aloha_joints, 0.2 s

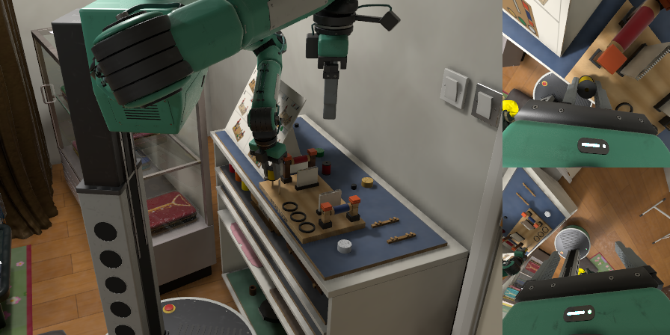R joints 132 61 -110 117 -65 97 -126, 467 -306 559, 0 0 -100, 0 -100 0, 110. L joints 48 53 -105 130 30 -84 150, 302 247 79, 11 18 -98, 86 -51 0, 30. Torso joints 800. Base. Camera 460 -1191 911, -13 86 -49, 99 14 -2
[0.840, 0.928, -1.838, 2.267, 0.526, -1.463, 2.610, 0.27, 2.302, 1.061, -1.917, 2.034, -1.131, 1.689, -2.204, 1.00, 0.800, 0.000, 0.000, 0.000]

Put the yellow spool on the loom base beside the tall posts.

[0.832, 0.926, -1.839, 2.253, 0.519, -1.452, 2.607, 0.18, 2.302, 1.061, -1.917, 2.034, -1.131, 1.690, -2.204, 1.00, 0.800, 0.000, 0.000, 0.000]
